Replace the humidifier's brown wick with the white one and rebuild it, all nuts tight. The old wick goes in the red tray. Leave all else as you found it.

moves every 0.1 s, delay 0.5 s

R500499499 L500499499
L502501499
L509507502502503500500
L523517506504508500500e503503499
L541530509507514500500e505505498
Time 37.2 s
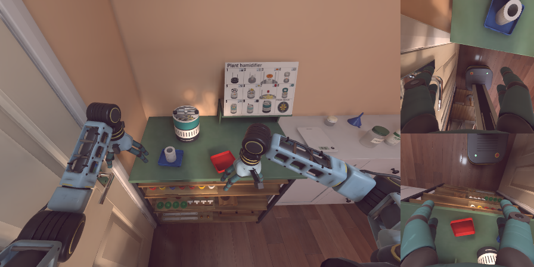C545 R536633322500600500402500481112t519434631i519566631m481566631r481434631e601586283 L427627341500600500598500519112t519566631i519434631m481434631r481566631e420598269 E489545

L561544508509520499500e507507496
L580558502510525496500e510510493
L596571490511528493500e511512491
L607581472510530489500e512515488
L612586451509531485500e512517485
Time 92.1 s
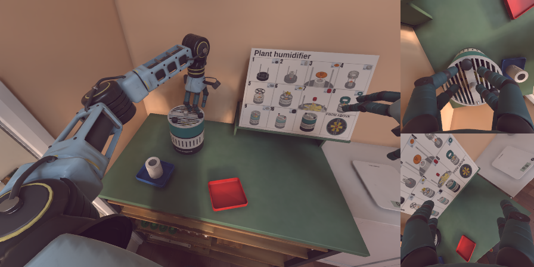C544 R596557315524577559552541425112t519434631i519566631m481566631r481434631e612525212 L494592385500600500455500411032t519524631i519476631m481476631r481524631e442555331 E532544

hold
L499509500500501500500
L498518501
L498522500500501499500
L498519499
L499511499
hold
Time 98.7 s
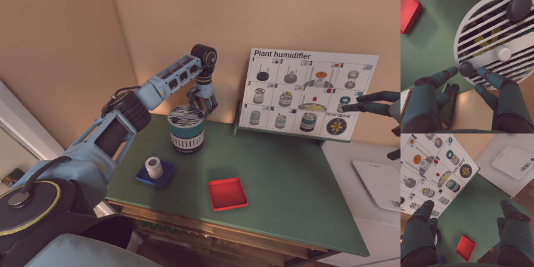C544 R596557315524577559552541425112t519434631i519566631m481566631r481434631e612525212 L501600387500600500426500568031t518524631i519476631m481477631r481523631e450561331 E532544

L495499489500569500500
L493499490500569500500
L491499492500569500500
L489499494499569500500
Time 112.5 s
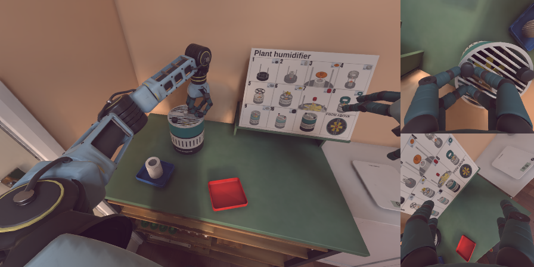C544 R596557315524577559552541425112t519434631i519566631m481566631r481434631e612525212 L496599388500600501407500463019t518517630i519482631m481493627r481506627e447564331 E532544

L499499499500501500500t500501500i500499500m500499500r500501500
L500499499500505500500t500503500i500497500m500497500r500503500
L503500500500525500500t500505500i500495500m500495500r500505500
L507500500500548500500t500506500i500495500m500489502r500512502
L510500499500565500500t500503500i500497500m500488503r500513503
L511499497500572500500m500490503r500511503
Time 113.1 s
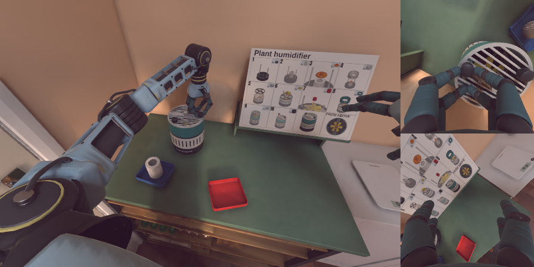C544 R596557315524577559552541425112t519434631i519566631m481566631r481434631e612525212 L496599388500600500407500463020t518518631i519482631m481493627r481506628e447564331 E532544

L511499494500574500500m500493502r500507502
L509499492500574500500r500504501
L507499490500574500500
L505499489500574500500
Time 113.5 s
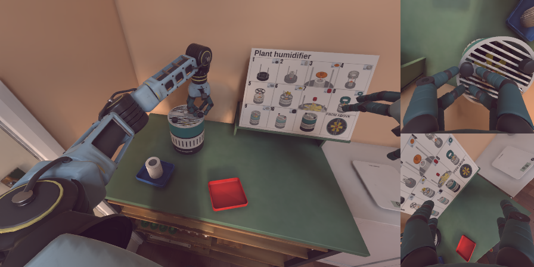C544 R596557315524577559552541425112t519434631i519566631m481566631r481434631e612525212 L497599388500600500401500487030t518523631i519477631m481488628r481512628e449563331 E532544

L503499488500574500500m500499500r500501500
L501499487500574500500
L498499487500574500500
L495499487500574500500
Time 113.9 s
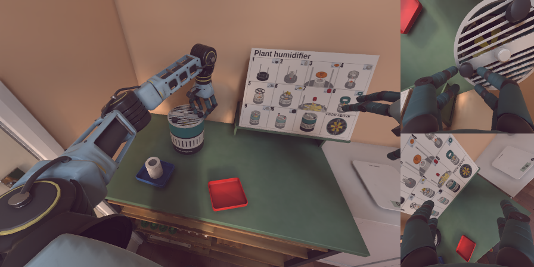C544 R596557315524577559552541425112t519434631i519566631m481566631r481434631e612525212 L501599387500600500426500568032t518524631i519476631m481477631r481522631e450561331 E532544

L493500489500574500500
L491500491499574500500
L490500493499574500500
L489499495499574500500
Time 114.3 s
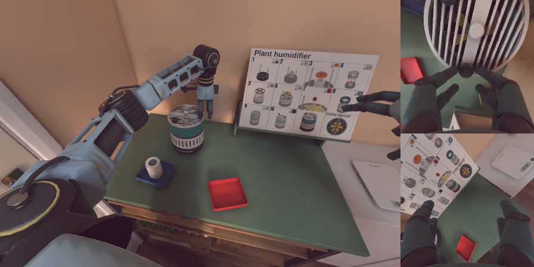C544 R596557315524577559552541425112t519434631i519566631m481566631r481434631e612525212 L502599383500600500507500600032t518524631i519476631m481476631r481523631e448561331 E532544

L488499497500574500500
L488499500500570499500
L491499500500549500500
L495499500500525500500
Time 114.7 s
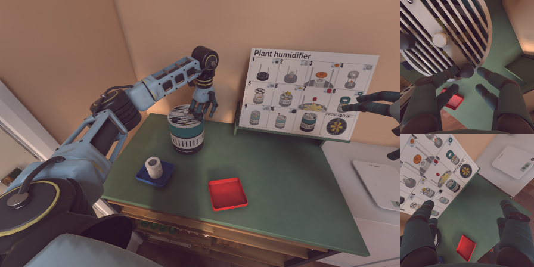C544 R596557315524577559552541425112t519434631i519566631m481566631r481434631e612525212 L500599380499600500582500557032t518524631i519476631m481476631r481524631e443560331 E532544

L499499499500508500500
hold
hold
Lt500496500i500506500m500505500r500495500
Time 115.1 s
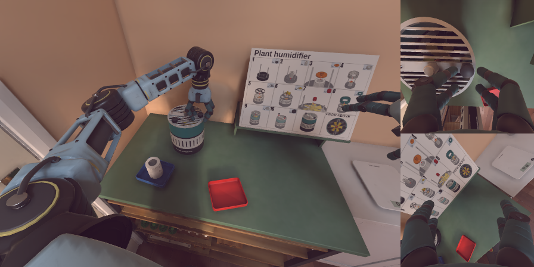C544 R596557315524577559552541425112t519434631i519566631m481566631r481434631e612525212 L497599379500600500596501473032t518524631i519476631m481476631r481524631e439560330 E532544

hold
Lt500496500i500506500r500495500
Lt500496500i500505500m500505500r500495500
Lt500496500i500501499
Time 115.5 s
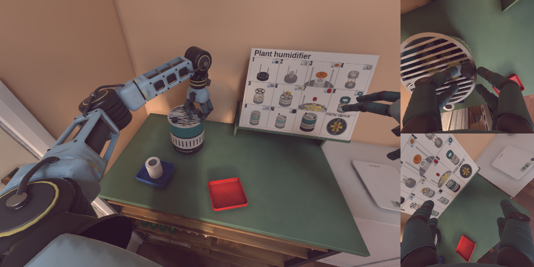C544 R596557315524577559552541425112t519434631i519566631m481566631r481434631e612525212 L496599379500600500588500452032t518524631i519476631m481476631r481524631e438559330 E532544

Lt500498499i500505498m500503499r500497499
Lt500495498i500512496m500508497r500492497
Lt500491496i500518493m500513494r500487494
L500499499500496500500i500518493m500512495r500488495
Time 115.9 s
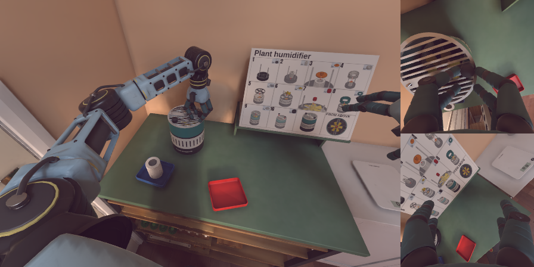C544 R596557315524577559552541425112t519434631i519566631m481566631r481434631e612525212 L496599379500600500588500452023t518520631i519481632m481481631r481519631e438559330 E532544

L504499497500475500500t500490497i500518494m500509497r500491497
L508499497500451500500i500518494m500504499
L511499497500434500500
L512499499500428500500m500504498
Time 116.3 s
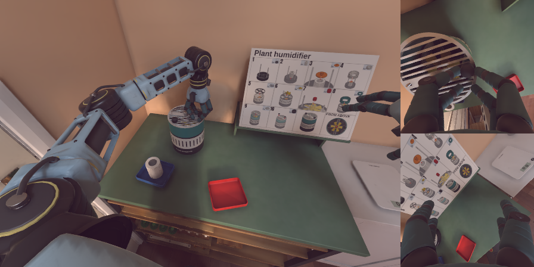C544 R596557315524577559552541425112t519434631i519566631m481566631r481434631e612525212 L496599379500600500588500452020t518519630i519482631m481487629r481513629e438559330 E532544

L511499502500427500500
L511499505500426500500
L509499507501426500500
L507499509501426500500
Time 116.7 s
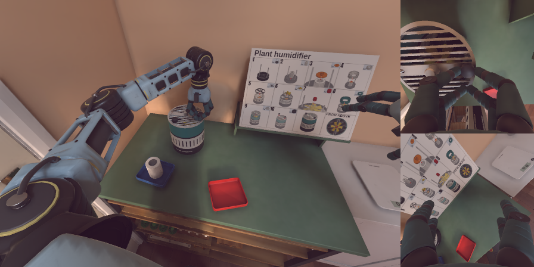C544 R596557315524577559552541425112t519434631i519566631m481566631r481434631e612525212 L497599379500600500599500486019t518518630i519483631m481493627r481506627e439560330 E532544

L504499510501426500500
L502499511500426500500
L499499511500426500500
L497499511500426500500
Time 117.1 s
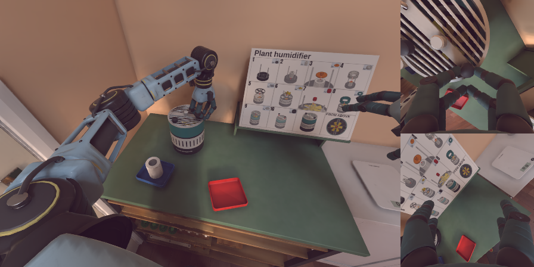C544 R596557315524577559552541425112t519434631i519566631m481566631r481434631e612525212 L501599380500600499574501567019t518518630i519482632m481493627r481506627e444560331 E532544

L494499510501426500500
L492499508501426500500
L490499506500426501500e503504499
L489499504500426500500e500506499
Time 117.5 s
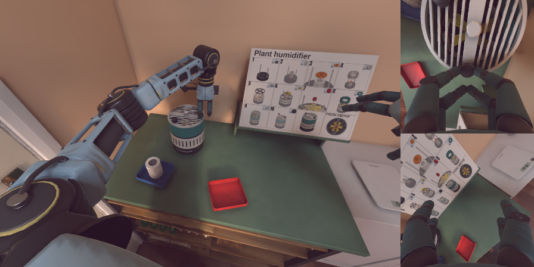C544 R596557315524577559552541425112t519434631i519566631m481566631r481434631e612525212 L502599384500600499494501600019t518518630i519482632m481493627r481506627e448560331 E532544

L488500501500426500500e497508499
L488499499500430500500
L491497498500451500500
L495495498500474500500
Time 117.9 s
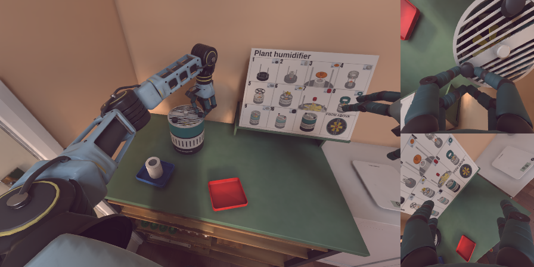C544 R596557315524577559552541425112t519434631i519566631m481566631r481434631e612525212 L501599387500600500419500558019t518518630i519482632m481493627r481506627e450560331 E532544

L498495499
hold
hold
hold
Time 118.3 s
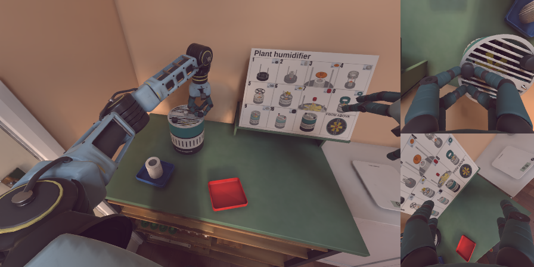C544 R596557315524577559552541425112t519434631i519566631m481566631r481434631e612525212 L497599388500600500403500476019t518518630i519483632m481493627r481506627e449563331 E532544

L499493496500507500500
L498488494500515500500
L496488490500528500500
L495493487500539500500
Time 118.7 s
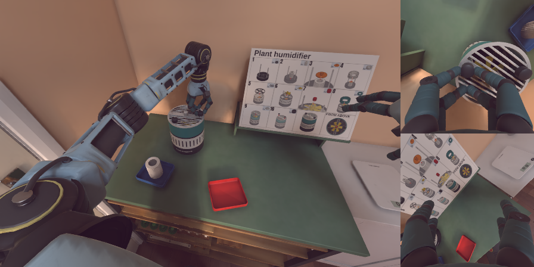C544 R596557315524577559552541425112t519434631i519566631m481566631r481434631e612525212 L496598388501600500407501463019t518518630i519483632m481493627r481506627e448563331 E532544

L494497484500547500500e482495499
L493499483500550500500
L493499483500550500500
L493499483499550500500
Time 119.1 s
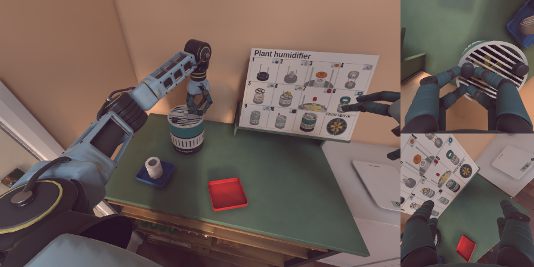C544 R596557315524577559552541425112t519434631i519566631m481566631r481434631e612525212 L496596387500600500404500473019t518518630i519483632m481493627r481506627e448562331 E532544

L494500483499550500500e484495497
L494502484499548500500e485496497
L495507487500537500500e488497498
L496513491500524500500
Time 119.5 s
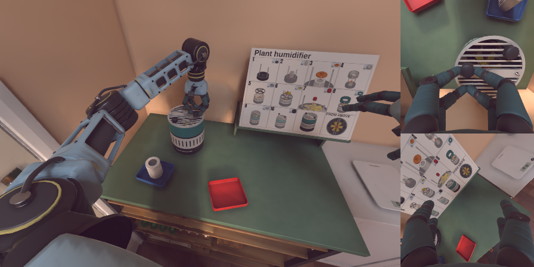C544 R596557315524577559552541425112t519434631i519566631m481566631r481434631e612525212 L494594382500600501404500527019t518518630i519483632m481493627r481506627e441561330 E532544

L498515495
L499513498499504500500
L500508499
hold
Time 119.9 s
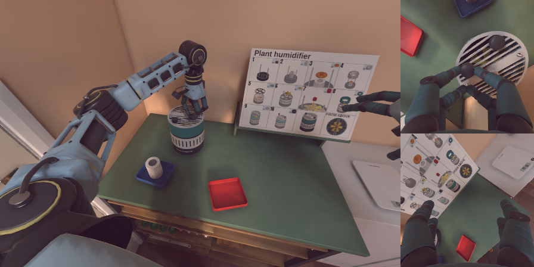C544 R596557315524577559552541425112t519434631i519566631m481566631r481434631e612525212 L492595377500600500435500576019t518518630i519483632m481493627r481506627e435560329 E532544

hold
Lt500493498i500514495m500503499r500497499
L500500499501500500500t500497499i500505498m500501499r500499499
Lt500501500i500499500m500499500r500501500
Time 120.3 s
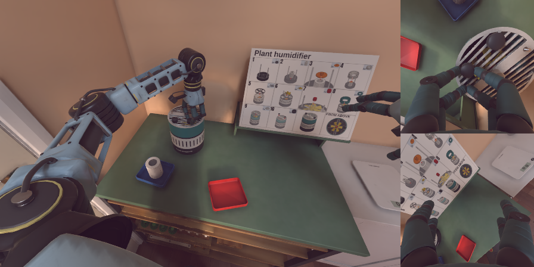C544 R596557315524577559552541425112t519434631i519566631m481566631r481434631e612525212 L491600375500600500447501585019t518518630i519483632m481493627r481506627e432561329 E532544

Lt500503500i500496500m500497500r500503500
L500500499500500500500t500504499i500494500m500495500r500505500
Lt500506500i500492500m500489502r500512502
Lt500504500i500492500m500488503r500513503
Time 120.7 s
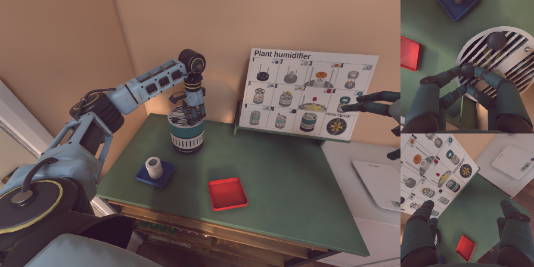C544 R596557315524577559552541425112t519434631i519566631m481566631r481434631e612525212 L491600375500600499447501585019t518519631i519483631m481493627r481506628e433561329 E532544

Lt500500501i500493500m500490503r500511503
Li500497500m500493502r500507502
Li500501500r500505501
Lr500505501
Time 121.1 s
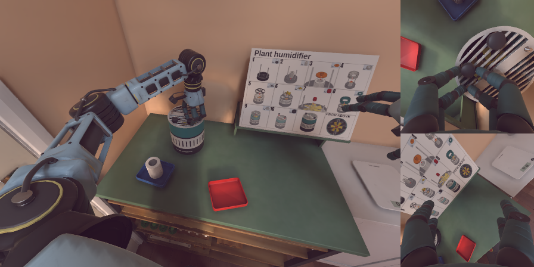C544 R596557315524577559552541425112t519434631i519566631m481566631r481434631e612525212 L491600375500600500448500585026t518523630i519480631m481489627r481510628e433561329 E532544

Li500502500
Lr500504501
hold
L499498499m500499500
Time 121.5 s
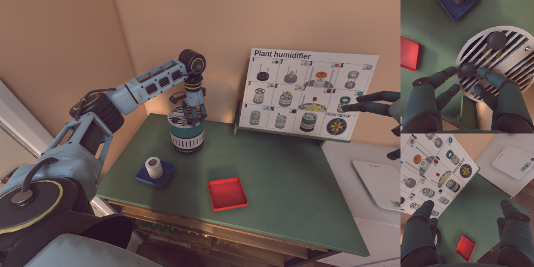C544 R596557315524577559552541425112t519434631i519566631m481566631r481434631e612525212 L491600375500600500448500585034t518524631i519474631m481478631r481522631e433561329 E532544

L499489499
L501478498
L507468492500502500500r500499500
L514463486500505500500e511482504
Re500500500 L523460478500508500500e512473504
L529460473500509500500e515467503
L533460469500510500500e518463502
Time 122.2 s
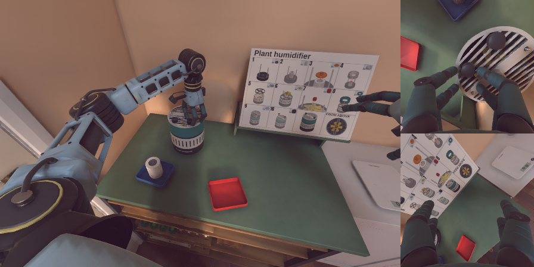C544 R596557315524577559552541425112t519434631i519566631m481566631r481434631e612525212 L491599375500600500448500585032t518524631i519475631m481476631r481525631e433561329 E532544

L534460468500511500500e520462500
L535460468500511500500e523460498
L534462469500511500500e524459495
L529466472500510500500e523464494
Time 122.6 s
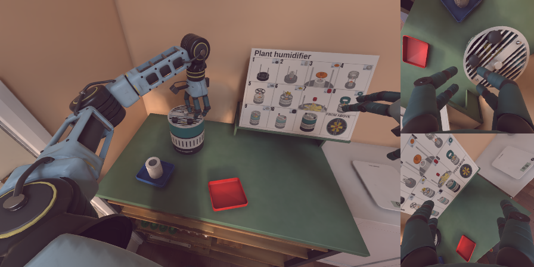C544 R596557315524577559552541425112t519434631i519566631m481566631r481434631e612525212 L495588372500600500452500588032t518524631i519476631m481476631r481525632e435556330 E532544

L523472477500508500500e519471493
L514483485e514483496
L506492493
hold
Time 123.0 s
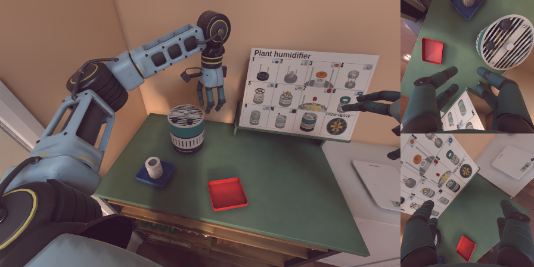C544 R596557315524577559552541425112t519434631i519566631m481566631r481434631e612524212 L507574362500600500463500593032t518524631i519476631m481476631r481525632e441542330 E532544

hold
hold
hold
L499500499
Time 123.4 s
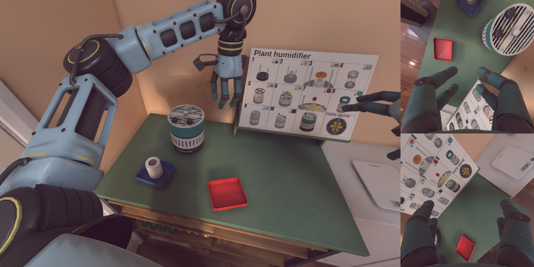C544 R596557315524577559552541425112t519434631i519566631m481566631r481434631e612525212 L516564354499600501473499596032t518524631i519476631m481476631r481525632e447531328 E532544

hold
hold
B500500504
B501500516
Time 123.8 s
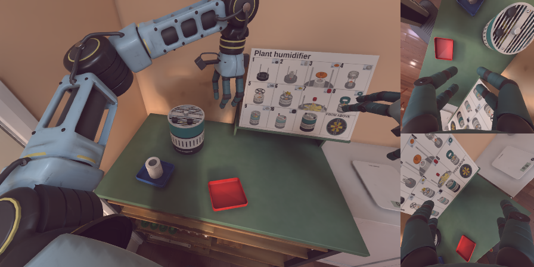C544 R596558315524577559552541425112t519434631i519566631m481566631r481434631e612525212 L516564353500600500473500596032t518524631i519476631m481476631r481525632e448531328 E532544

B502500534
B503501550
B503501561
B503501567
B503501569
B503501564
